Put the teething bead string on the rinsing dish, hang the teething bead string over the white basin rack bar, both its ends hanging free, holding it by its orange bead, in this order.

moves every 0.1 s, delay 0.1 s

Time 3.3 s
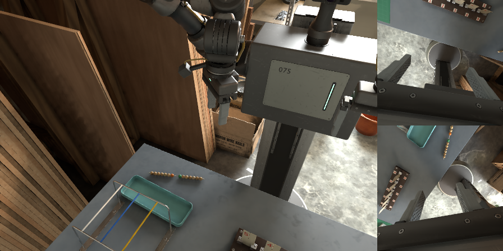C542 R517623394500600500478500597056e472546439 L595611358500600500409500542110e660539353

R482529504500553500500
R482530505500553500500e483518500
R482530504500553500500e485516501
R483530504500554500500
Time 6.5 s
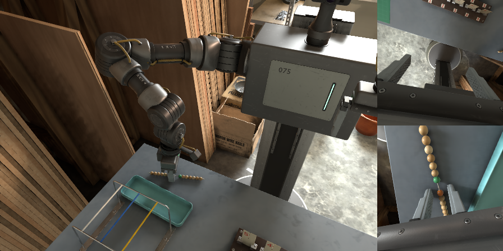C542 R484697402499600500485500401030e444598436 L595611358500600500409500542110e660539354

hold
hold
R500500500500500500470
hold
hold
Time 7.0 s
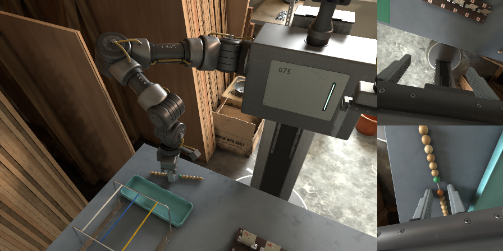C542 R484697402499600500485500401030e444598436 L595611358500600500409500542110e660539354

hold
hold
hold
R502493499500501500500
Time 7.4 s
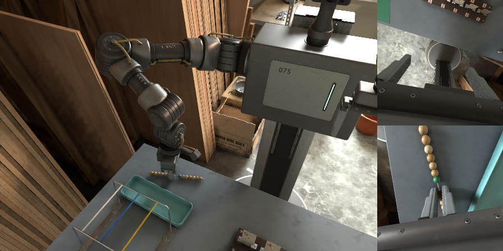C542 R484697402499600500485500401010e444598436 L595611358500600500409500542110e660539354

R505482497500503500500
R508471495500511500500e506475498
R510465494500522499500
R511463494500529499500
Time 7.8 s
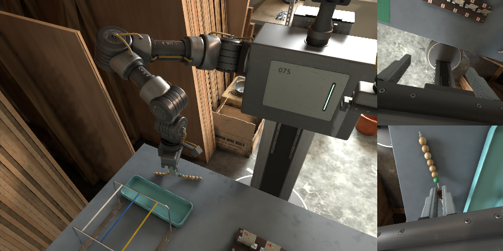C542 R486689401499600500475499403010e445593436 L595611358500600500409500542110e660539354

R511463494500532500500
R509464493501533500500
R510464492501533500500
R509466487500533499500e512473498
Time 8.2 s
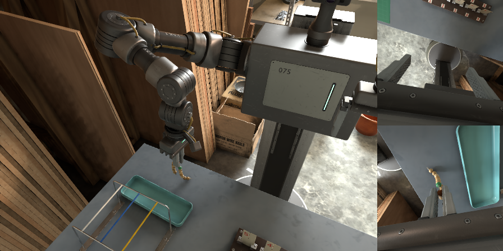C542 R490674398500600500435500424010e449582436 L595611358500600500409500542110e660539354

R508470481500533500500
R505477473500534500500
R502486467500533500500
R499495464500533499500
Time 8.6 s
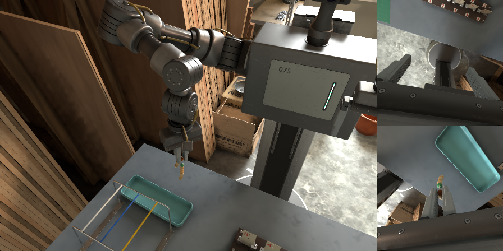C542 R493663390499600500408499462010e454573433 L595611358500600500409500542110e660539353

R498501462500533499500
R497504462500533500500e513503474
R497506462500532500500e514504474
R497505466499528500500
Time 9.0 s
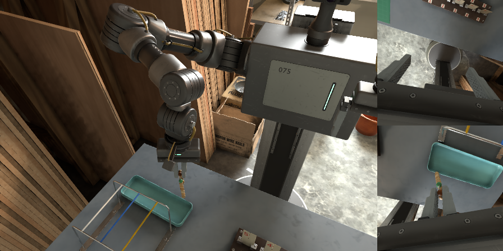C542 R492663374500600501400500507010e458573423 L595611358500600500409500542110e660539353

R497504471499520501500
R498502480499511501500
R499502491
R500500498499501500500
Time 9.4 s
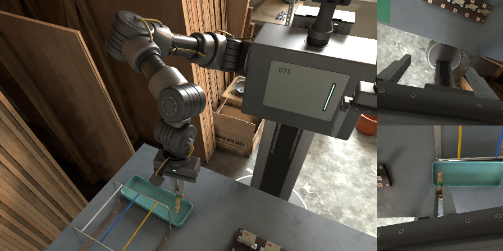C542 R491665364500600501405500532010e463575415 L595611357500600500409500542110e660539354

hold
R500500501500500500500
R500500500
hold
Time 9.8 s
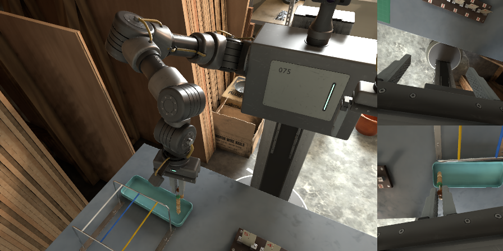C542 R491665364500600500405500532010e463576415 L595611358500600500409500542110e660539354

hold
hold
hold
hold
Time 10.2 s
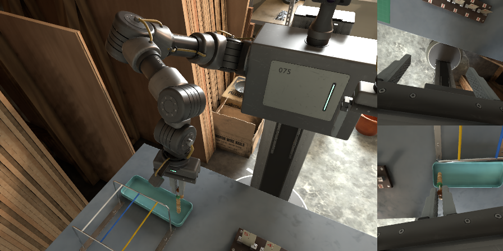C542 R491665364500600500405500532010e463576415 L595611358500600500409500542110e660539354

R497510501
R493519502
R488523504
R484521507
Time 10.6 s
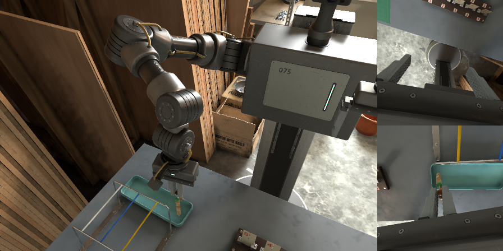C542 R489669364500600500405500532010e462578414 L595611358500600500409500542110e660539354

R481519511
R478518513e487510513
R475516513e487508515
R473515513
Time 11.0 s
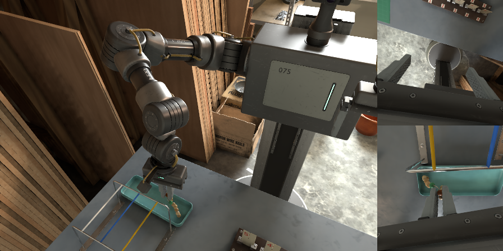C542 R481677368500600500405500532010e457583418 L595611358500600500409500542110e660539354

R473515512
R473516512
R475516512
R478517512e487519515
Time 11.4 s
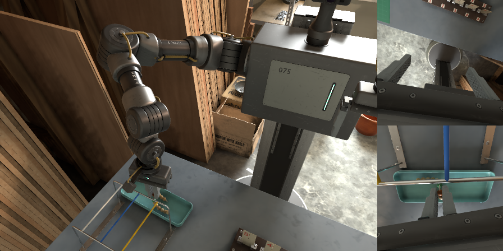C542 R470684373500600500405500532010e452587424 L595611358500600500409500542110e660539353

R481517513e488519515
R484516514
R489512515
R494510515
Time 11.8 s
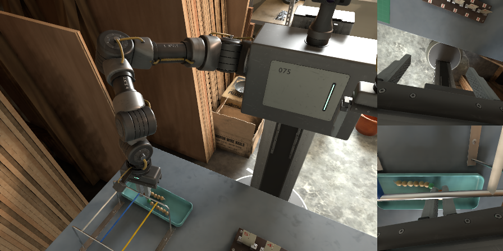C542 R463690379500600500405500532010e447594431 L595611358500600500409500542110e660539354

R496509512
R498509509
R498508506
R499507503
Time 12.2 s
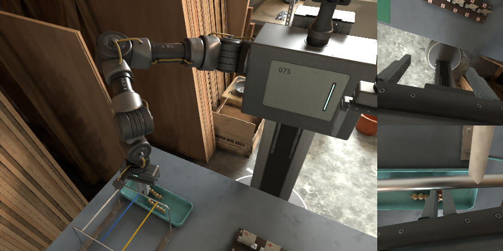C542 R462694383500600500405500532010e445597435 L595611358500600500409500542110e660539354

hold
hold
hold
hold
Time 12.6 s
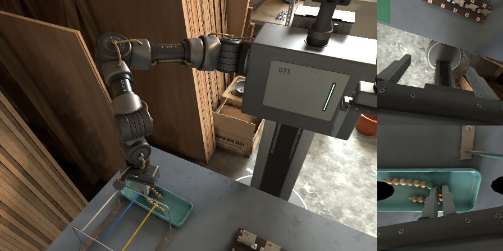C542 R461695384500600500405500532010e444598435 L595611358500600500409500542110e660539354

hold
hold
hold
hold
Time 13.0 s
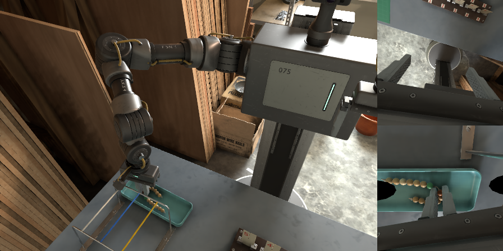C542 R461695384500600500405500532010e444598435 L595611358500600500409500542110e660539354

hold
hold
hold
R500500501500500500524
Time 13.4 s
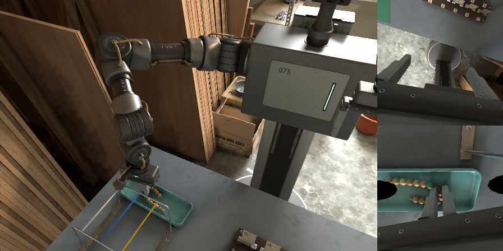C542 R461695384500600500405500532010e444598435 L595611358500600500409500542110e660539354

hold
hold
hold
hold
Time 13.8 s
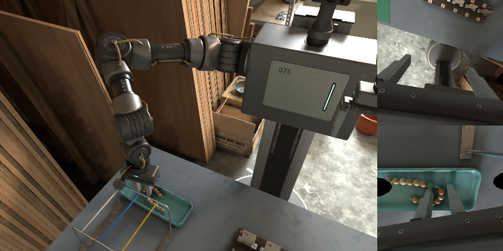C542 R461695384500600500405500532034e444598435 L595611358500600500409500542110e660539354

hold
R500496500
R500486499
R500476498
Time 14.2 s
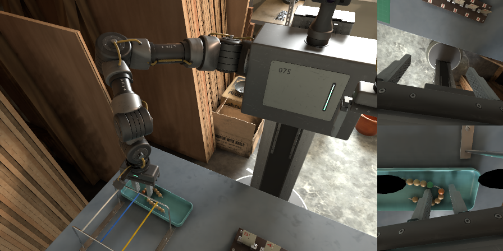C542 R461694384500600500405500532034e444598435 L595611358500600500409500542110e660539354

R500469496
R499468496
R498471495e505481500
R498479495
